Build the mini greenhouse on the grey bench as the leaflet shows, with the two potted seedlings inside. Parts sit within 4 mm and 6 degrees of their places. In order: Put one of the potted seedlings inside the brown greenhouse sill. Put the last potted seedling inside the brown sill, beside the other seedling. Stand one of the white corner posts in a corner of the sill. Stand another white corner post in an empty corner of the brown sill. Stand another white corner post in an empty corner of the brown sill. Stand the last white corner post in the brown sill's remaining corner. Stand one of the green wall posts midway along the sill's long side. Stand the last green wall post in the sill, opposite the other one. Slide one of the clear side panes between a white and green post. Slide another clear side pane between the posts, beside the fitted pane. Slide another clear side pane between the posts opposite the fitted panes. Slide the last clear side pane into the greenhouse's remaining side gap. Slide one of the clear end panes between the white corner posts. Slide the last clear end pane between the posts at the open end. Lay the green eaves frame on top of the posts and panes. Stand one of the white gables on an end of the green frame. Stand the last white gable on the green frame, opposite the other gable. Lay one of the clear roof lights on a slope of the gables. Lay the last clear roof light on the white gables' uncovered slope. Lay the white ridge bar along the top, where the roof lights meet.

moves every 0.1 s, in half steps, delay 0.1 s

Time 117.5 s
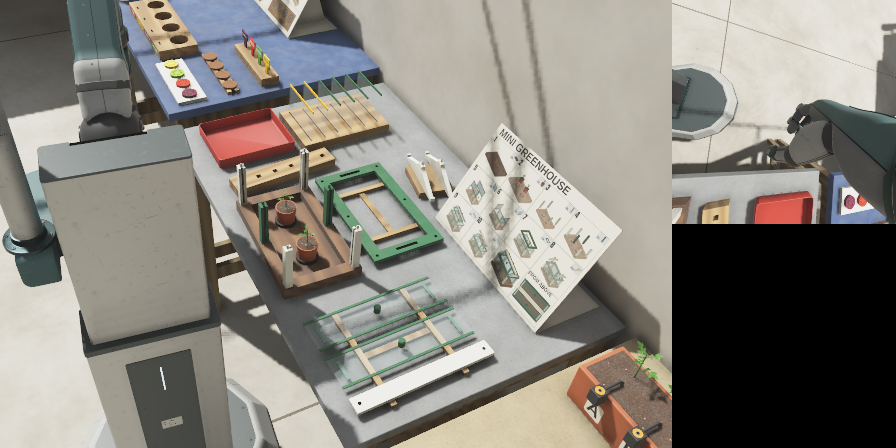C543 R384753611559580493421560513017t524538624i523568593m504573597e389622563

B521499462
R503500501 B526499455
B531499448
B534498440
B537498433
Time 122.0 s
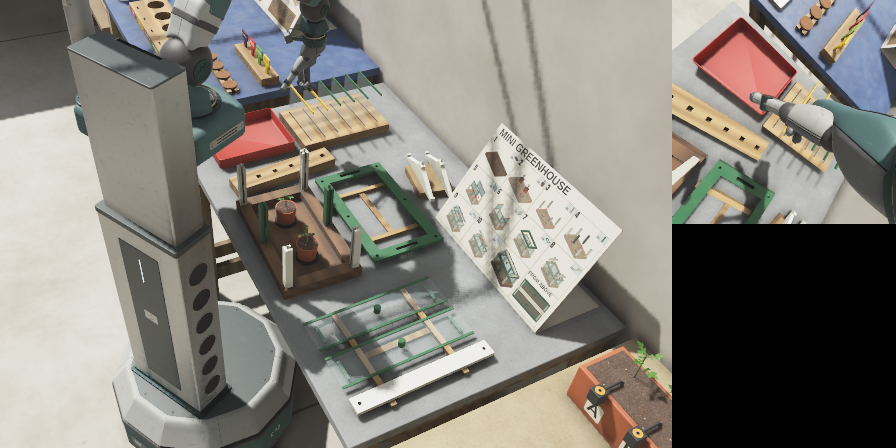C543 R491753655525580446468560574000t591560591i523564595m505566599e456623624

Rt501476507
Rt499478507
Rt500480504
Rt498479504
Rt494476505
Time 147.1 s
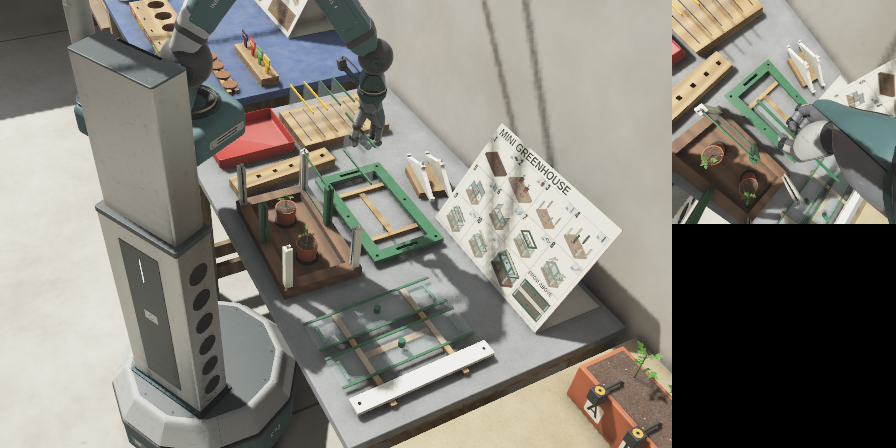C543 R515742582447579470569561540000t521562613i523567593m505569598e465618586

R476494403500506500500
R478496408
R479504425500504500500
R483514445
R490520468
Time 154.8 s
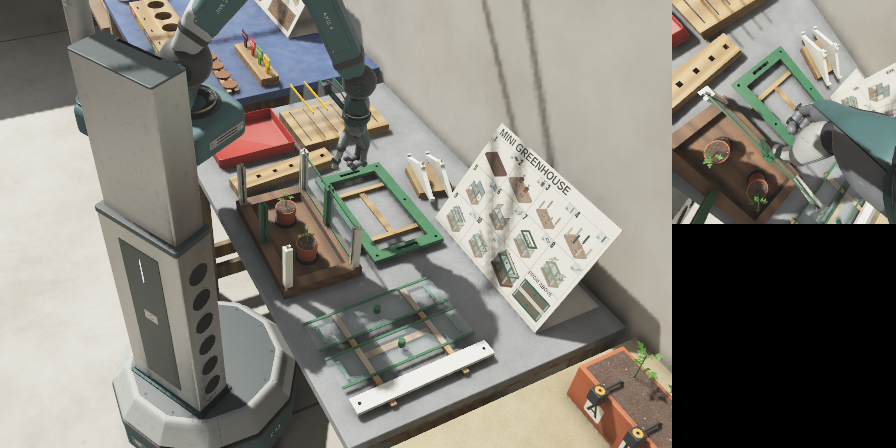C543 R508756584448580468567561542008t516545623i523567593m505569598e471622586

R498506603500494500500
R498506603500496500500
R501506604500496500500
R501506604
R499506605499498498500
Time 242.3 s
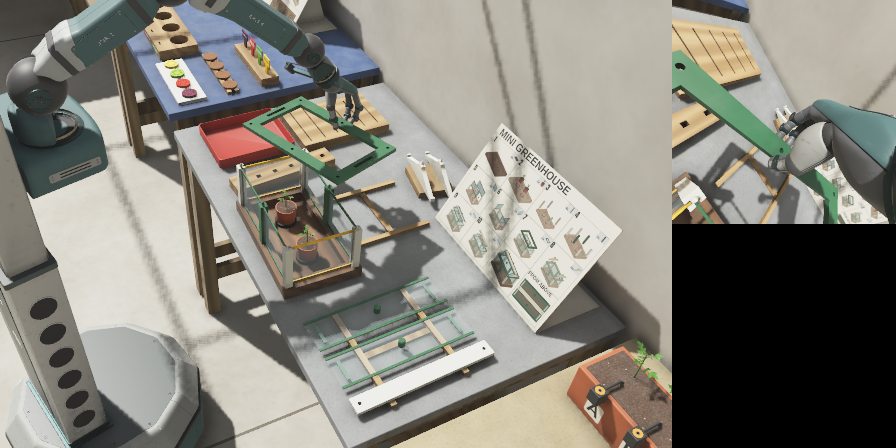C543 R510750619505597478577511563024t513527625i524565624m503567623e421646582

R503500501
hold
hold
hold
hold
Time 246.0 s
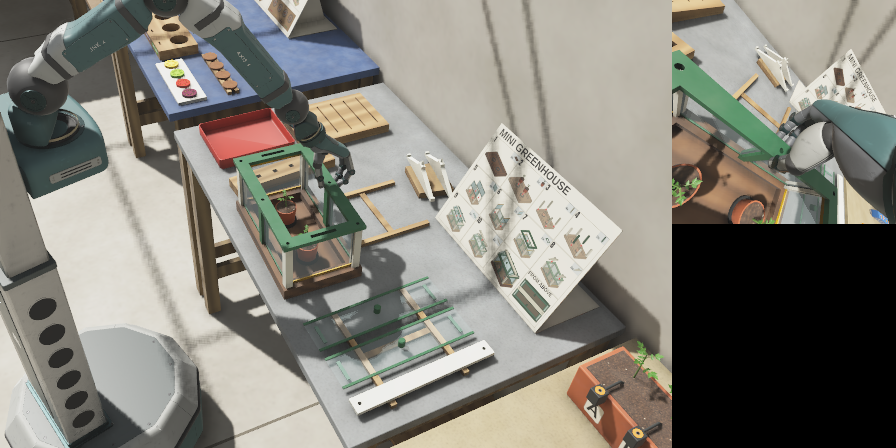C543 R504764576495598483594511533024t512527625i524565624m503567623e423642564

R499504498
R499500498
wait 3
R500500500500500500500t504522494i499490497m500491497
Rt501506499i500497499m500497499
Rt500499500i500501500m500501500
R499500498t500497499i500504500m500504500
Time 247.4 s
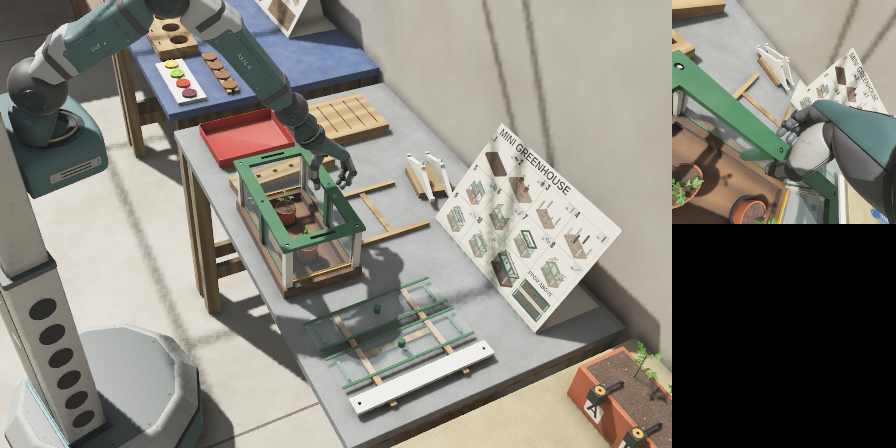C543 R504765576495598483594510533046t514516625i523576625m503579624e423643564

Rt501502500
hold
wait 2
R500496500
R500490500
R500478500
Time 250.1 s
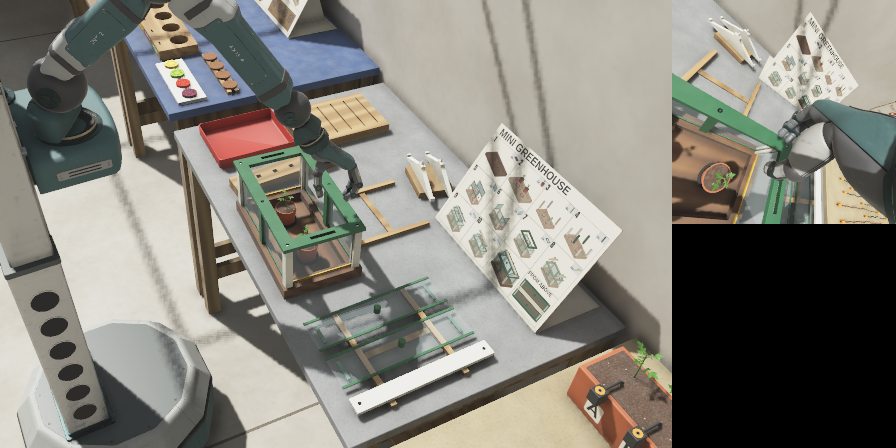C543 R507751547492599485599510512044t515517624i521576625m504576625e422631554

B524498425
B522498430
B520498438
B517499449
R501500502 B513499463
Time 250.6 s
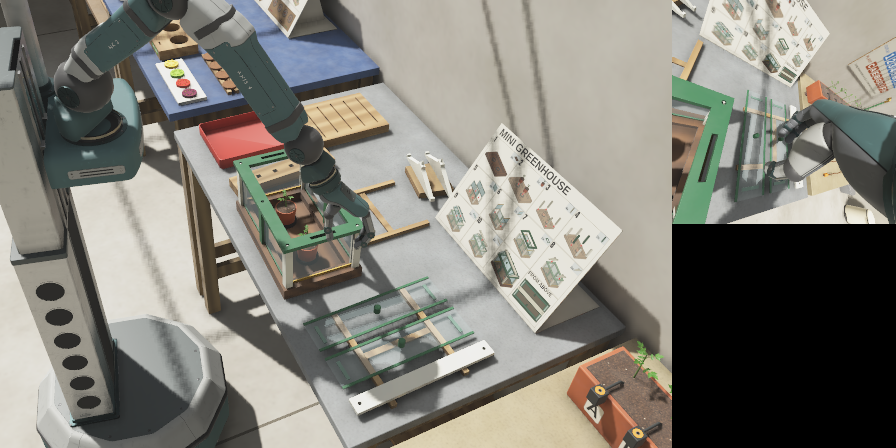C543 R512751512488599488599510486044t515517624i521576625m504576625e432631540

R499498503500500500500 B508499477
B504499493
R499498503 B509499504
B522500510
B536500514
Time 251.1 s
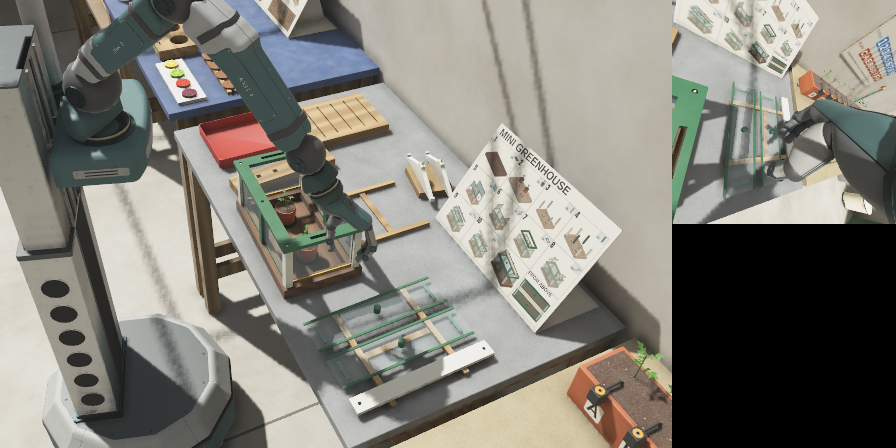C543 R514750506488599489598510481044t515517624i521576625m504576625e436631536

B547500517
B555500520
B559501522
B561501523
B560501521
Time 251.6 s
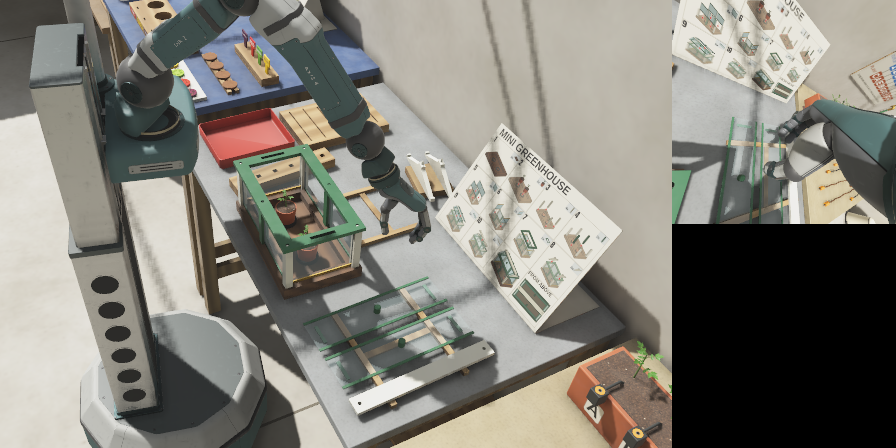C543 R545750522488599488599510488044t515517624i521576625m504576625e462631546

B555501519
B546501517
B535500512
B522500507
B509500503
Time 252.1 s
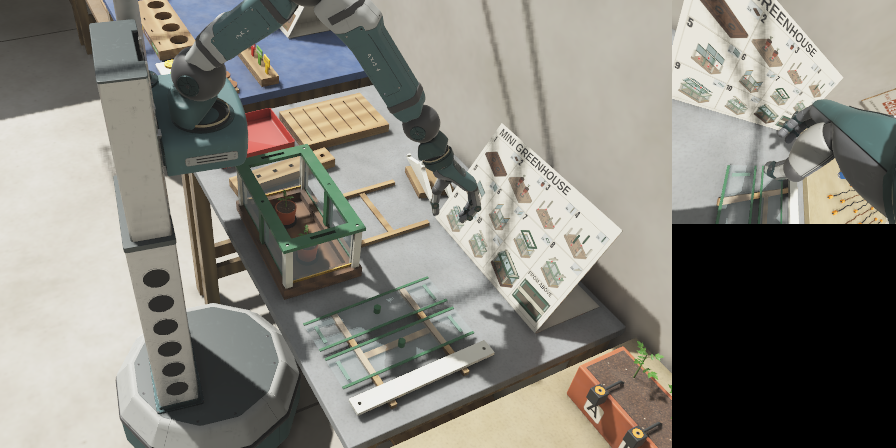C543 R571751538489598487599511494044t515517624i521576625m504576625e489631558

hold
hold
hold
hold
hold
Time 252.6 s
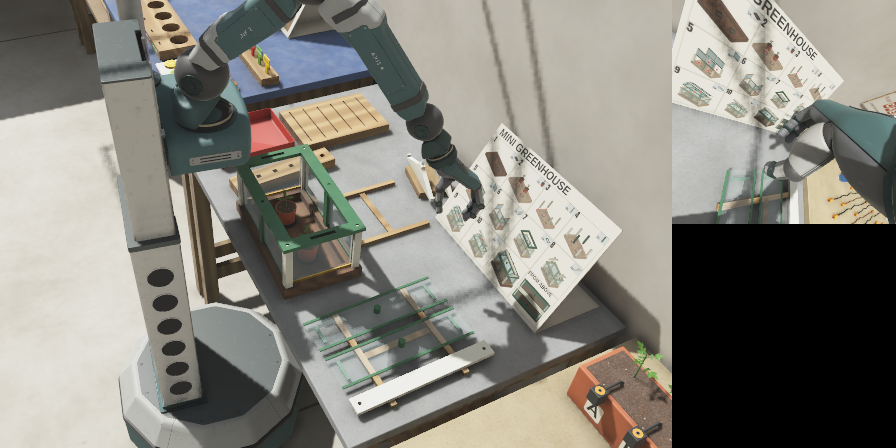C543 R572751539489599487599510494044t515517624i521576625m504576625e491631560

hold
hold
hold
Ri500501500
Rt518509500i501512500m500506502
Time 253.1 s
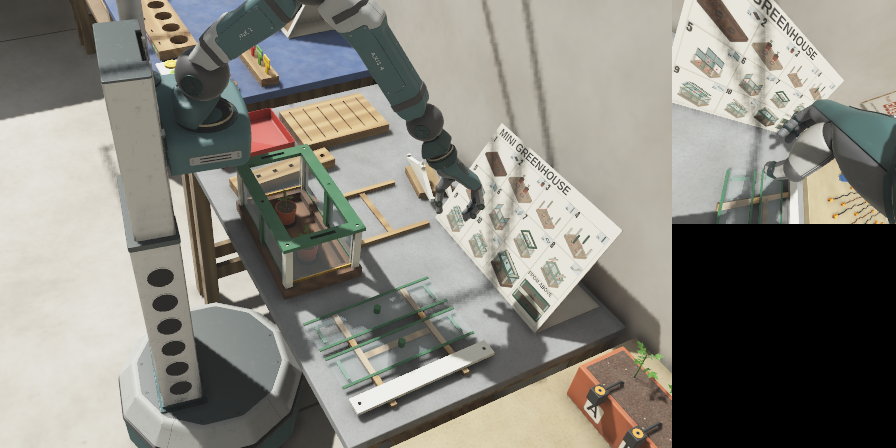C543 R572751539489599487599510494044t515517624i521576625m504576625e491631560

Rt543530491i502533495m500527503
Rt551551475i504550485m500552495
Rt533564460i505552474m500563479
Rt498561457i503534477m500547476
Rt484539471
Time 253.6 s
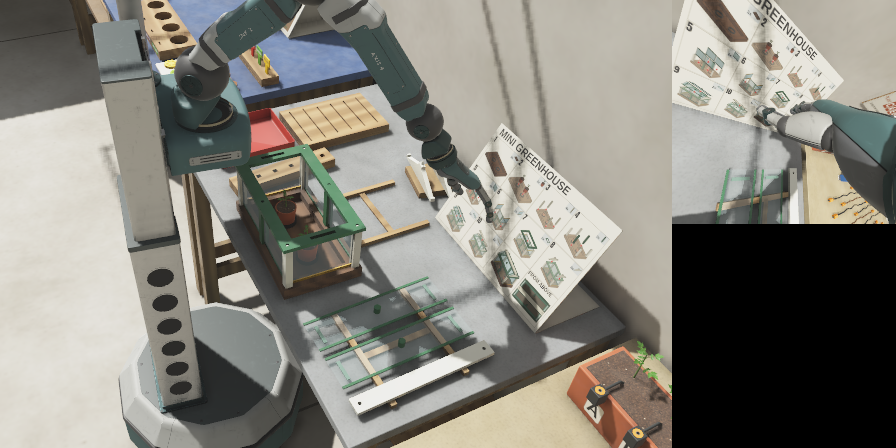C543 R572750539489599487599510494045t574576594i526635606m504638616e491631559

Rt486517488i500503496
Ri500492505m500497502
Rt502498502i498470512m501477513
Rt502496504i497450507m501452513
Rt503496503i498453497m501444502
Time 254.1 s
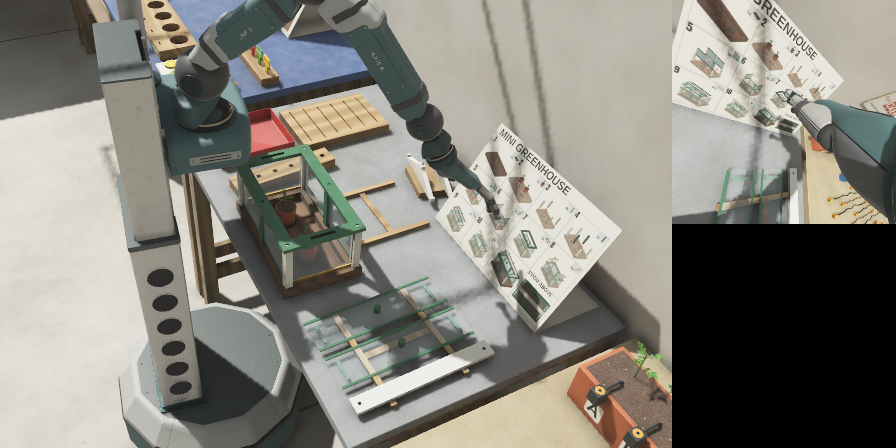C543 R572750539489599487599510494010t559602576i525619612m504635615e491631560

Rt504496502i499473493m500461495
Rt505497501i500491496
Rt504497502i500497498m500493496
Rt502498501
R501500504i499486492m500484491
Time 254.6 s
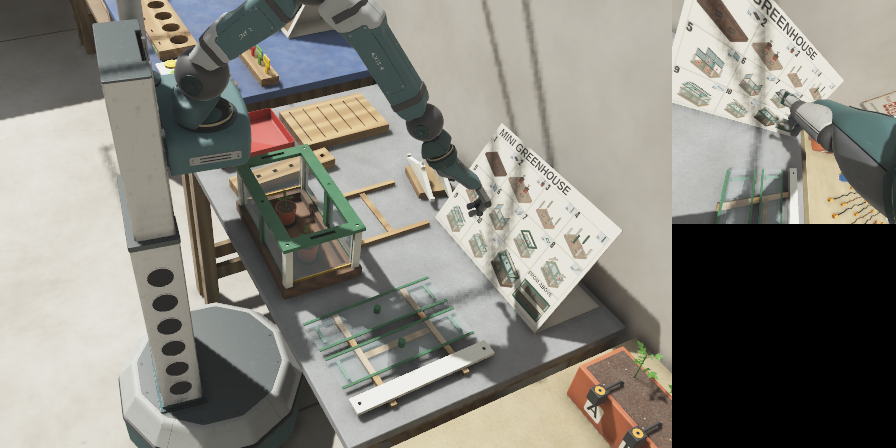C543 R572750539489599487599510494000t565596579i523581606m505585612e491631560

R503500522501496504500
R504500547504494507500i500488492m500486492
R507498577505490509500i500497498m500497498
R509498598506488513500t499501500i500497498m500496497
R510496606507488515500t497502500i500496497m500496497
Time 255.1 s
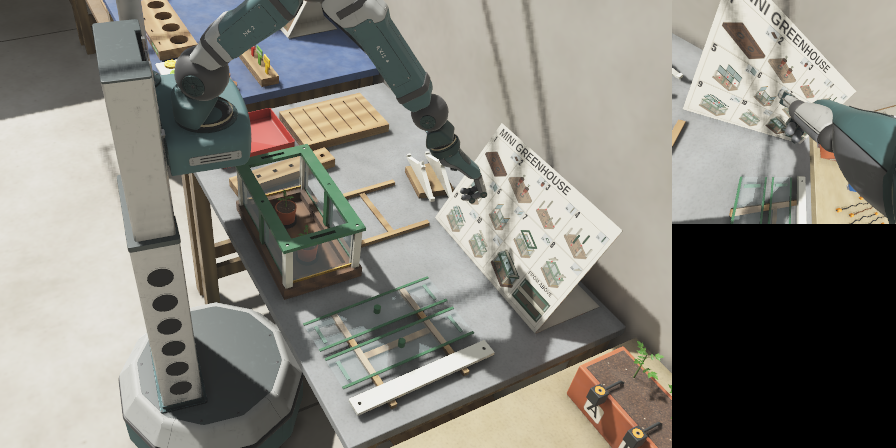C543 R573750551484598489599516501000t565596579i523567597m505568603e492631563

R509496604505488515500t495502500m500495496
R506496586504490513500t501499500i500499499m500499499
R504498566503494510500
R503498537502496506500
hold
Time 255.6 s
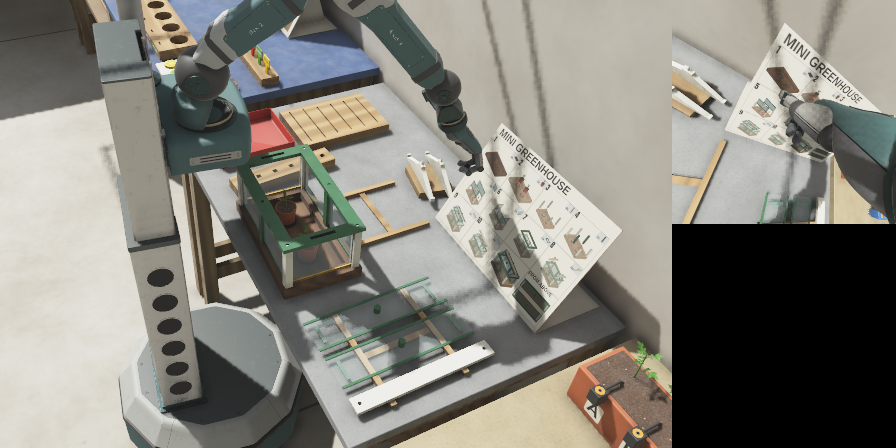C543 R575749573474596491596527510000t564596579i523564595m505565600e494633573

hold
hold
hold
Rt506491504
Rt502492504
Rt506490504
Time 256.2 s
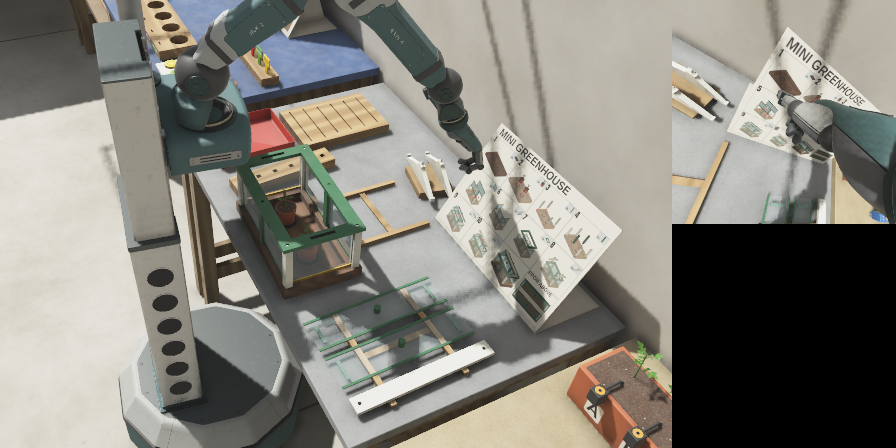C543 R575749574473596491596528510000t567592582i523564595m505565600e495633573

Rt523473507
Rt525471506
Rt521467506
Rt509472507
Rt504474506
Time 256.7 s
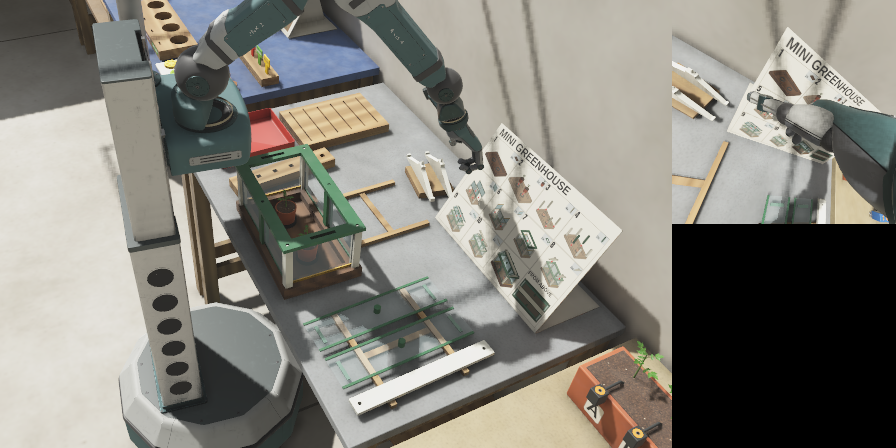C543 R575749574473596491596528510000t593556591i523564595m505565600e495633573

Rt500474507
Rt498477506
Rt498478504
Rt494476504
R499500504t491475504
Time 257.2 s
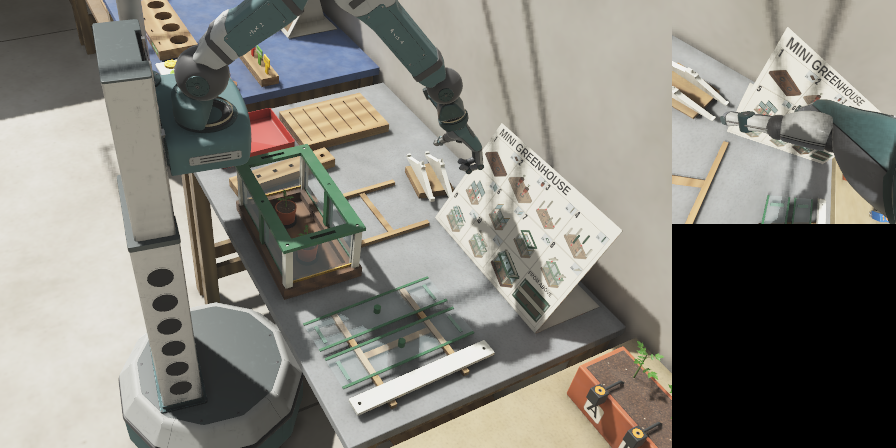C543 R575749574473596491596528510031t593519600i523564595m505565600e495633573

R501500523501498504500t491475502
R501498546502496508500t492483502
R505494572502492512500t491490504
R507494590503490516500t487495507
R505496599501490516500t486497507
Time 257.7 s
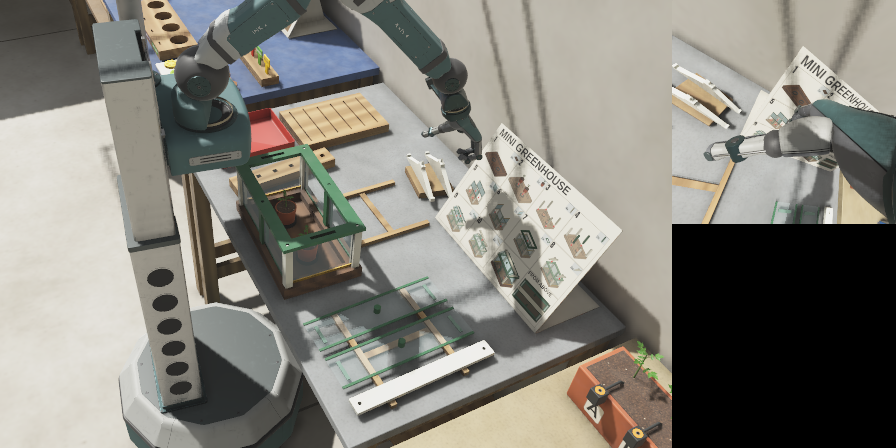C543 R575748585467594491593534515060t578490606i523564595m505565600e496634577

R505502599501490516500t486498507
R504514593499492517500t484498507
R504530589499494517500t481498507
R504544582498494515500t483499506
R505554576498496513500t484499504
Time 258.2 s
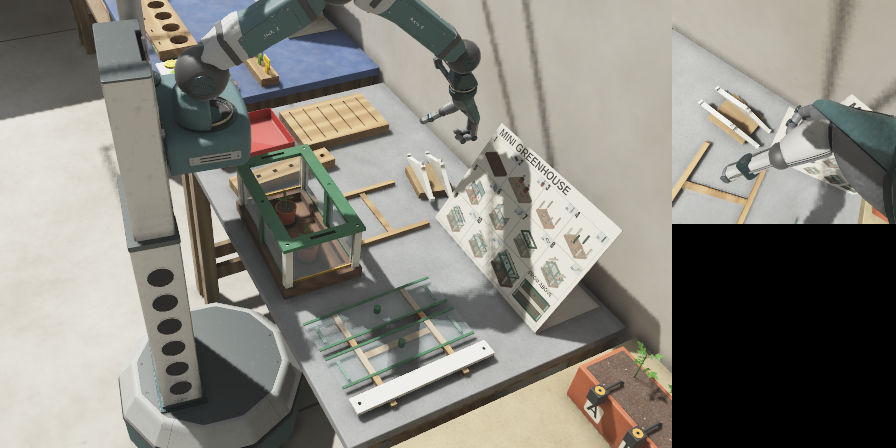C543 R576752610453588487585548522063t552486618i523564595m505565600e503644589

R504562568498496513500t484500503
R504566561497496511500t483500503
R504570555497498509500t481501502
R504574547498498507500t481502501
R503568530497498505500
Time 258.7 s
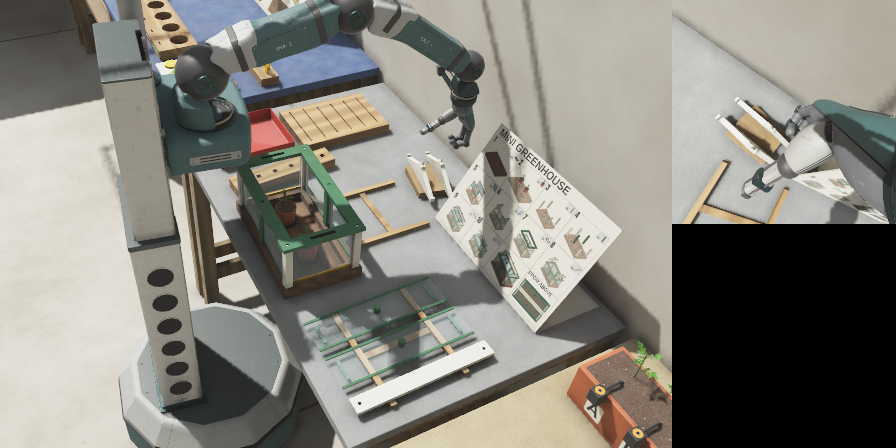C543 R577770627444581484578558523063t525487623i523564595m505565600e511665600

R501552516
R500528506500500500500
hold
R500500500
hold
Rt500510502
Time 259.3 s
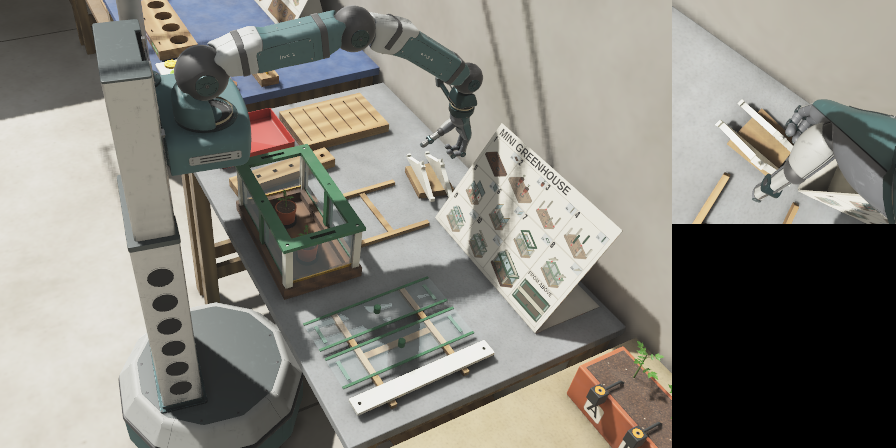C543 R577779630443580482576560523061t515488623i523564595m505565600e513678603

Rt499520502
Rt498529504
Rt498526503
Rt499521501
Rt500512500
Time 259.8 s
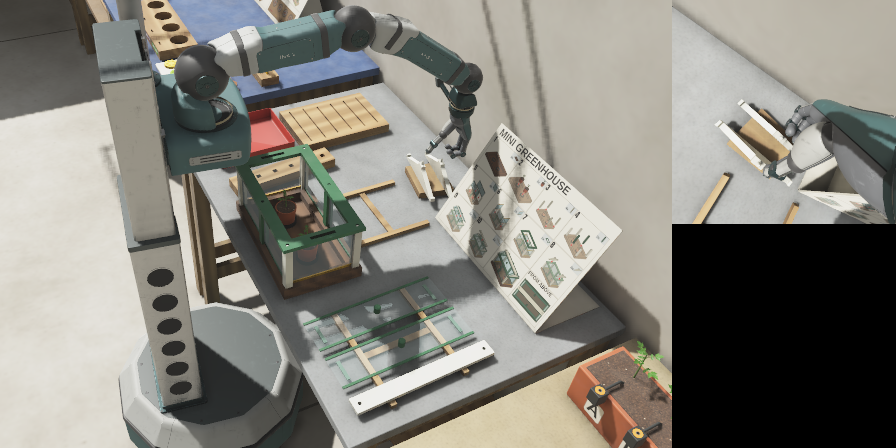C543 R577779630443580483577560523031t513518628i523564595m505565600e513678603

Rt501508499
Rt501508498
Rt502509498
Rt501507498
Rt501504499
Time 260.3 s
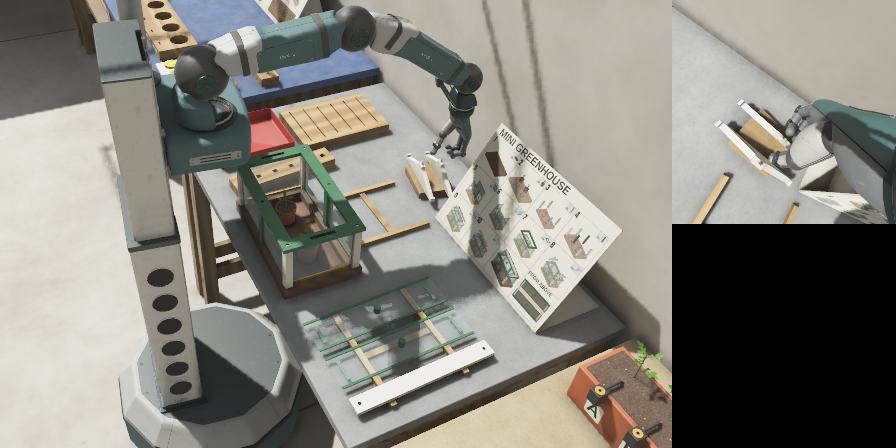C543 R578779630443580483577560523016t514534625i523564595m505565600e513678603

hold
hold
R503506501
R503514503499500503500
R503532501
R503548501
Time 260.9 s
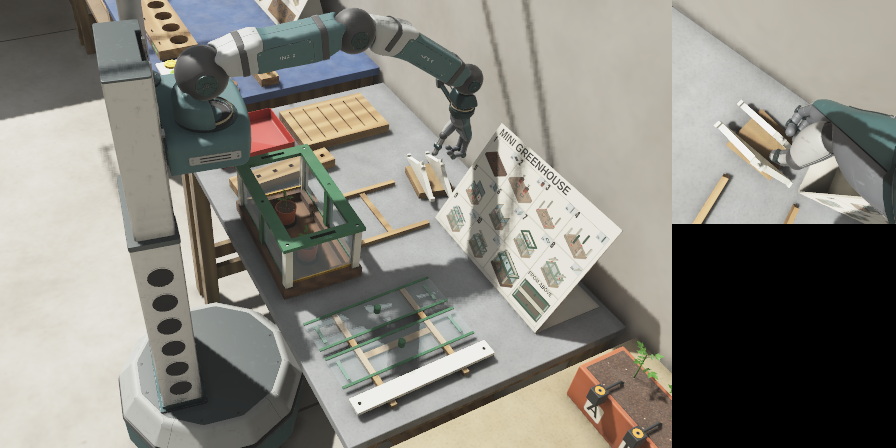C543 R578780631442580482576561523013t515537625i523564595m505565600e513680603

R502552499
R500550500
R497540499
R497526499
R496512499
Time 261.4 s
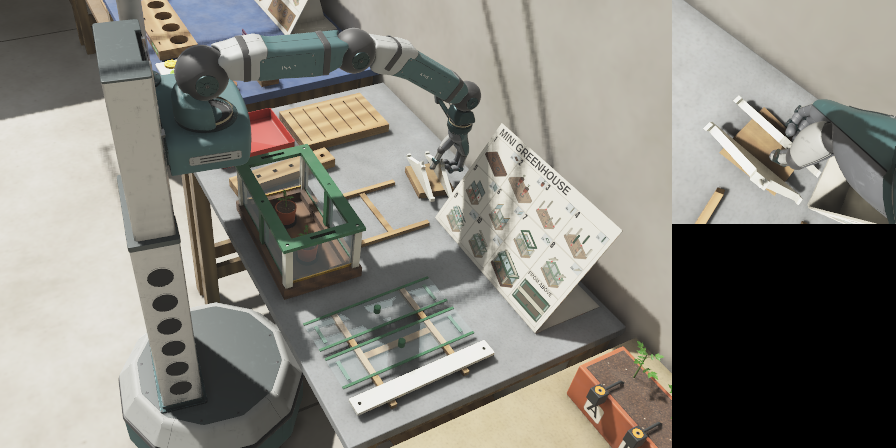C543 R578793631441579482576561523013t515537625i523564595m505565600e514692603

R496504499
R497500499
hold
hold
Rt502512496
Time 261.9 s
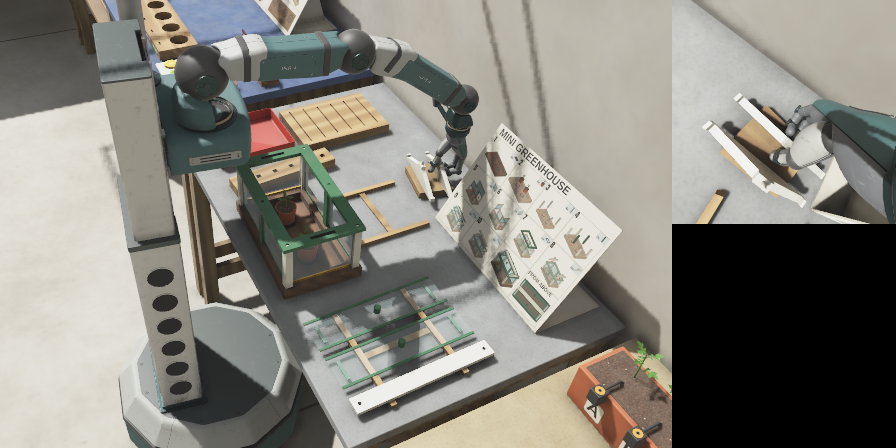C543 R577794630442579482576561523013t515537625i523564595m505565600e514692603

Rt503518493
Rt503518492
Rt503517491
Rt503517490
Rt503516490
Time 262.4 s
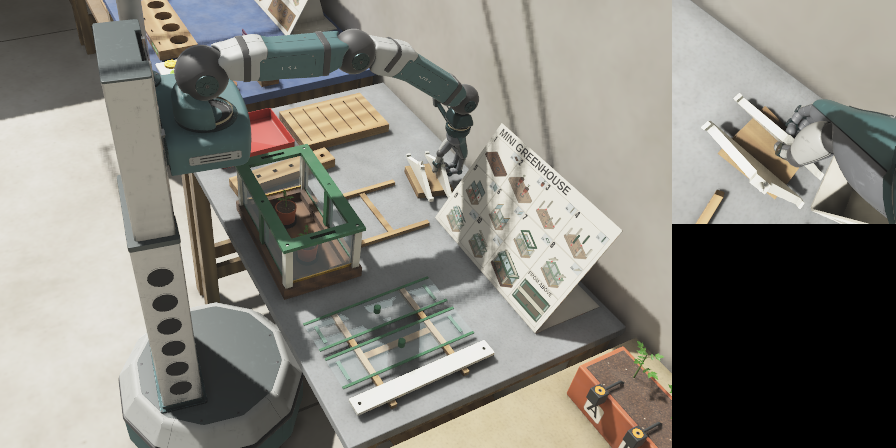C543 R577794630442579482576561523001t517549620i523565595m505567600e514692603

Rt502516490
Rt501516491
hold
R500500500
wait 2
R500496500
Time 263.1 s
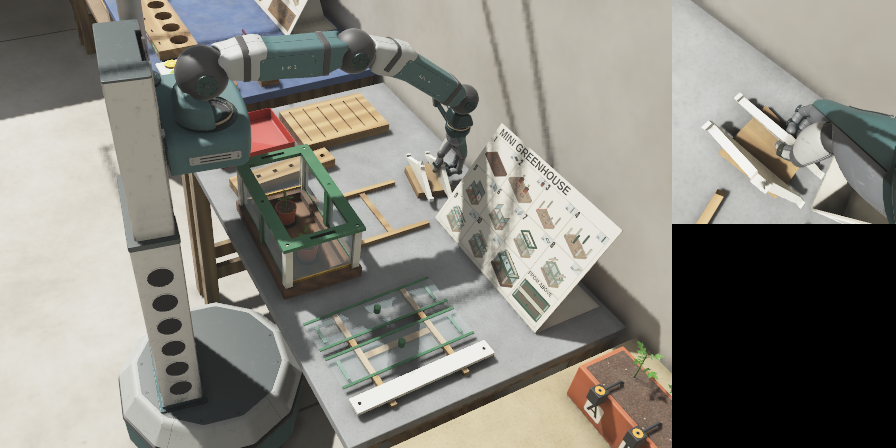C543 R577794630442579482576561523001t517551619i523565594m505568599e514691603

R500490500
R500474500
R500454500
R500430500
R500412500
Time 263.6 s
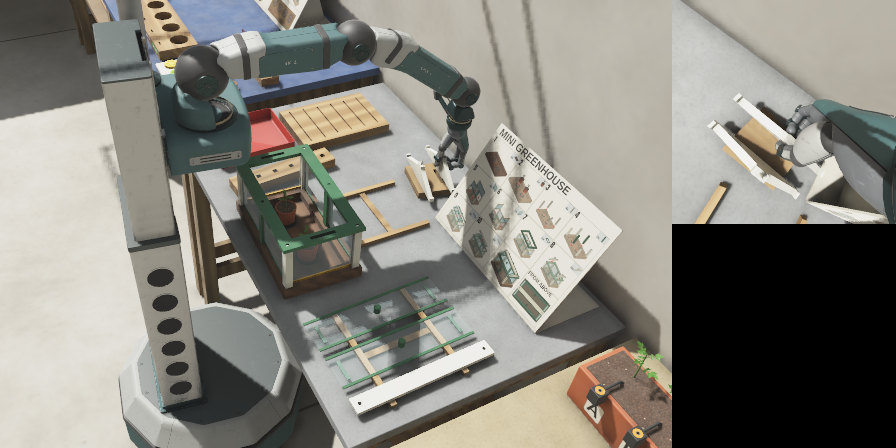C543 R577787630442579482576561523001t517551619i523565594m505568599e514686603

R499402498
R494400494
R484412482500504500500
R470430465501510502500
R456452447499514503500
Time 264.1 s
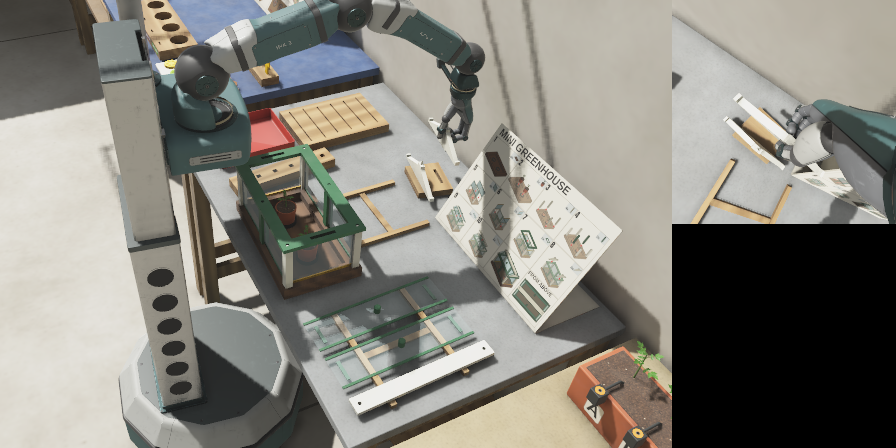C543 R575762628442580484577560522001t517551619i523565594m505568599e510665601

R446472433501518502500
R439486425500520500500
R436490421501520502500
R434492422499522503500
R434492422501524502500
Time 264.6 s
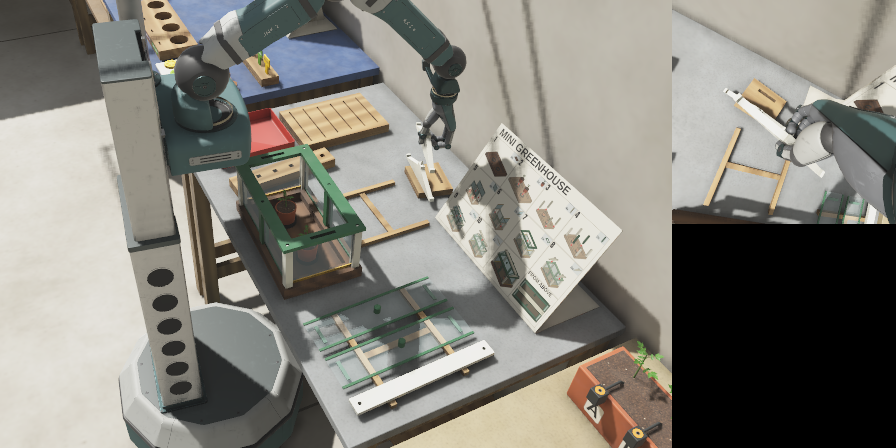C543 R559756609440579494579561508001t517551619i523565594m505568599e501644592

R436492421500524500500
R436492421500524500500
R437494423501526502500
R438494423501528502500
R438492423501530502500
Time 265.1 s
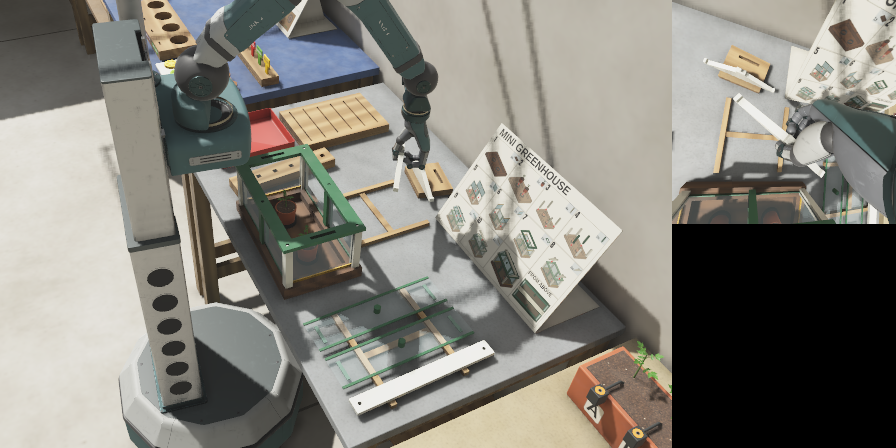C543 R541755589440580509579561488001t517551619i523565594m505568599e492630580

R438492423501530502500
R440492422501530502500
R441494424500532500500
R441494424500534500500
R443492423501536502500
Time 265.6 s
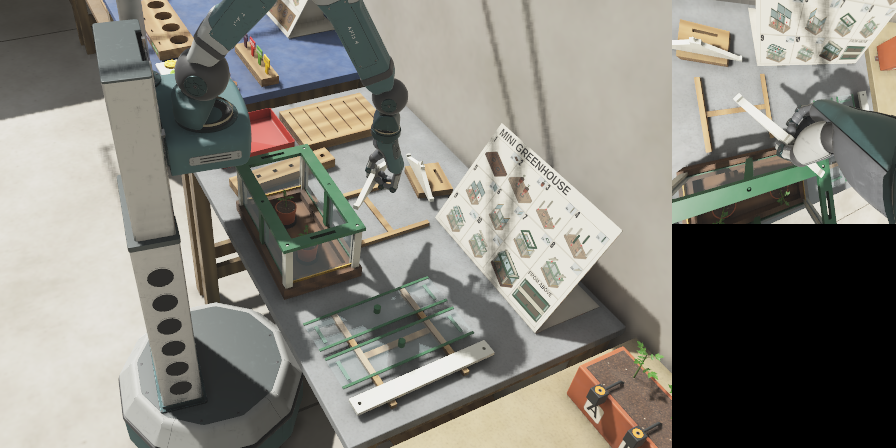C543 R525753569445579526572561465001t517551619i523565594m505568599e481622569

R445492425501536502500
R448494428500536500500
R449494430500536500500
R451494429501536502500
R453494431501536502500
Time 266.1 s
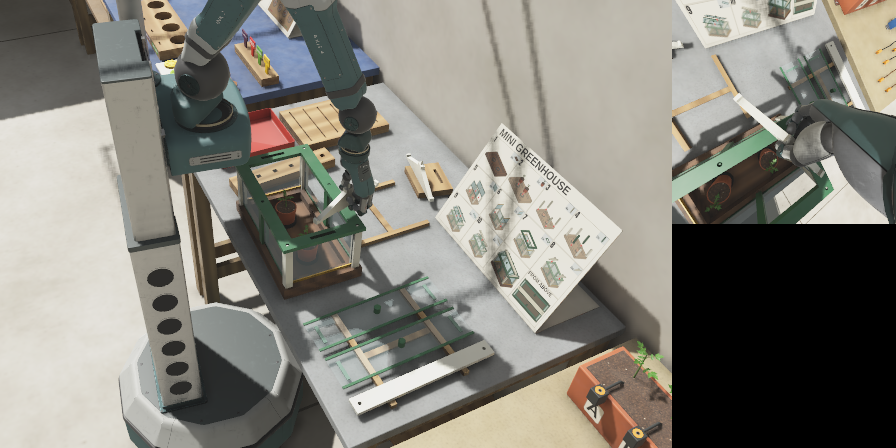C543 R510751550457579543555561443001t517551619i523565594m505568599e471617560

R457496434500536500500
R461504443500532500500
R471514454500524500500
R485518471500514500500
R494518487500506500500
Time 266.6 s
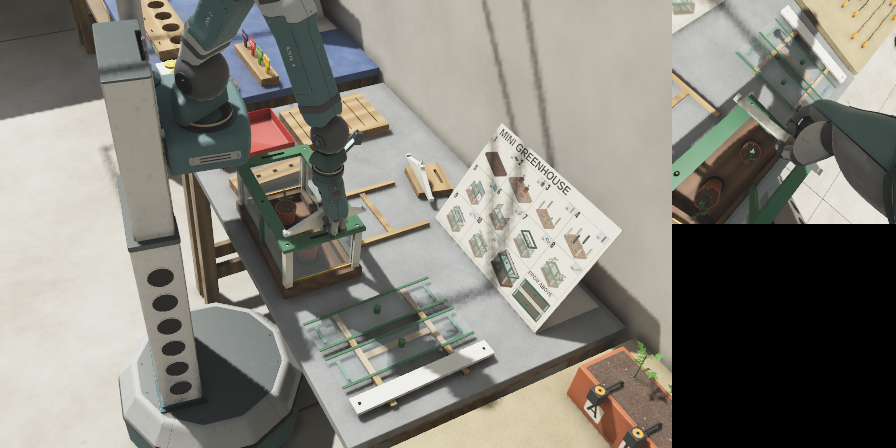C543 R500752535471579554537561430001t517551619i523565594m505568599e465616552

R499510496500502500500
hold
hold
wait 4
R499502498499500498500
R497504499496502495500
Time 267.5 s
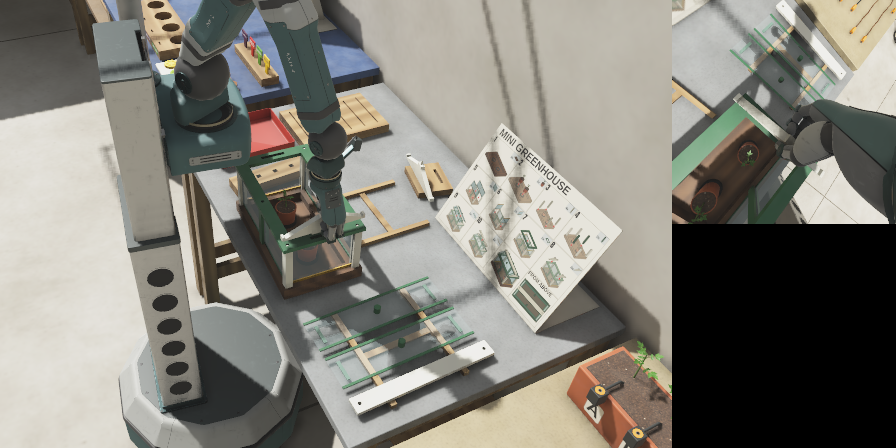C543 R500754534472579554536561430001t517551619i523565594m505568599e466618550

R496506499496502495500
R498508501496502495500
R500510500
R500512500
R500512500
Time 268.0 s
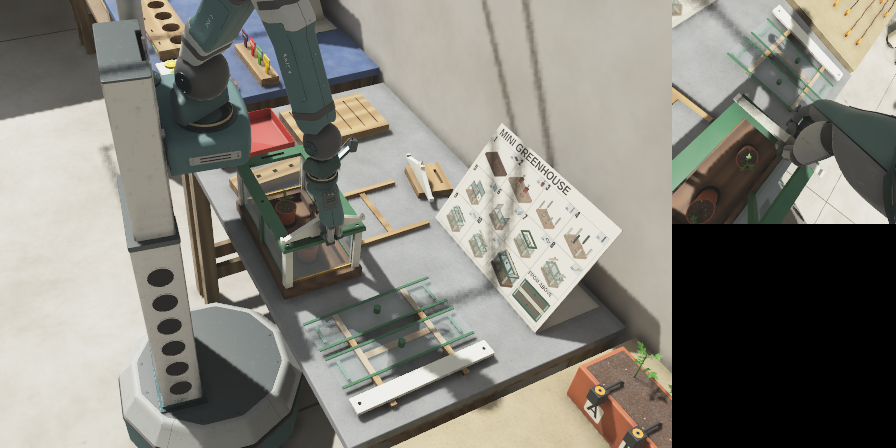C543 R499756534475582552537558427001t517551619i523565594m505568599e466618550

R500510500
R500510500
R501510502
R501506502
hold
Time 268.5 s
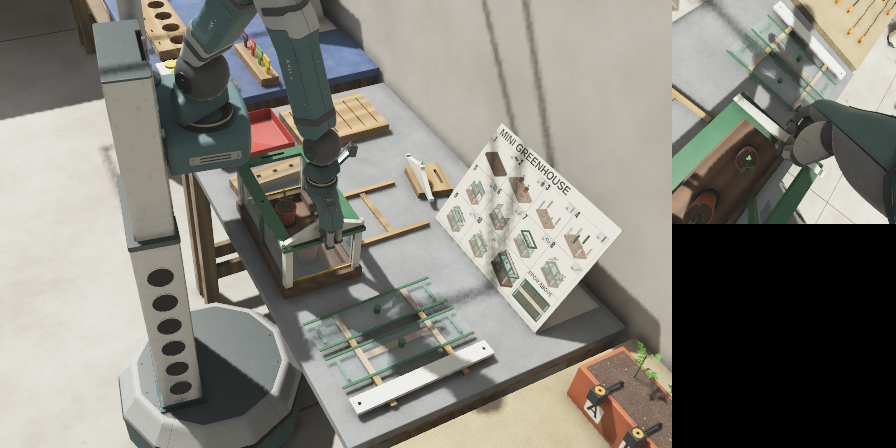C543 R499759534475581552537558427001t517551619i523565594m505568599e469619548

R500502500
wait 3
Rt503481507i500499500m500499500
hold
Rt504480506
Ri500501500m500501500
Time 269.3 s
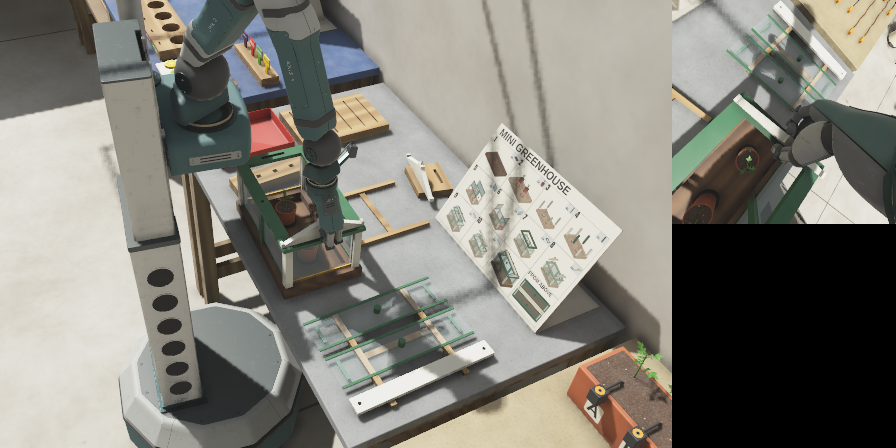C543 R499759534475582552537558427011t519540624i523565594m505567599e469620548

Rt499501500
Rt498505499
Rt497507499
Rt497505499
hold
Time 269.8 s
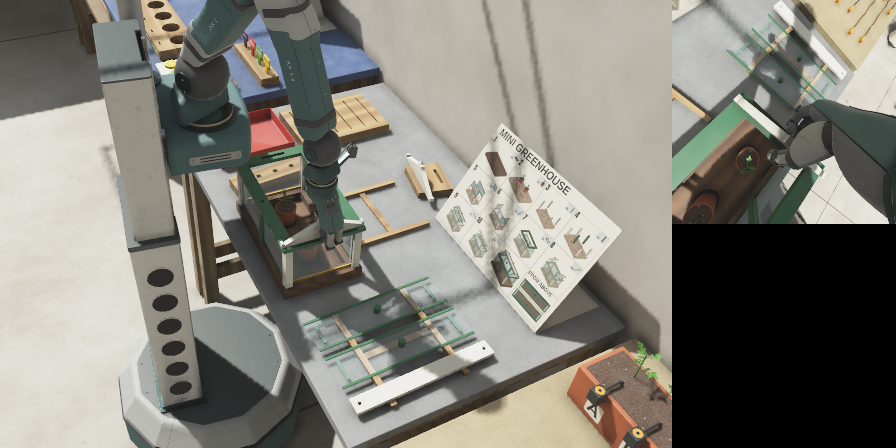C543 R499760534475582552537558427016t518536625i523565594m505568599e469620548

Rt498501500
hold
hold
R502496499
R501492497
R501482497
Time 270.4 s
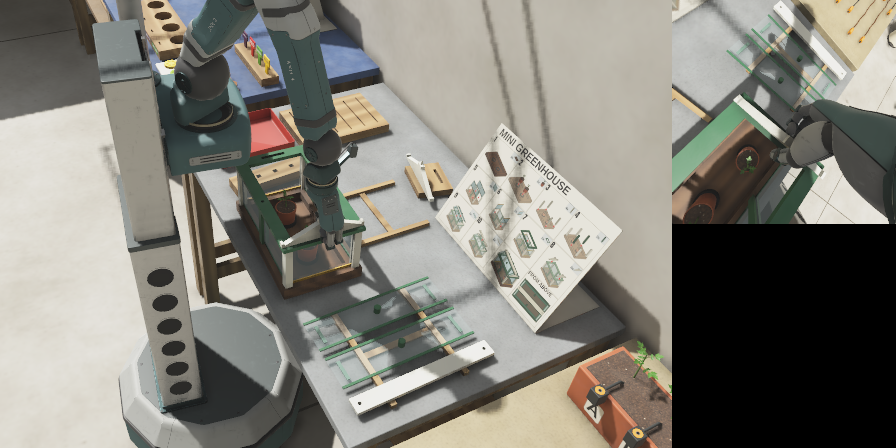C543 R500759534475581552537558427014t515538625i523565594m505568599e469620548

R501468497
R502450499500498500500
R504436505500496500500
R510440518500490500500
R518452532501484502500
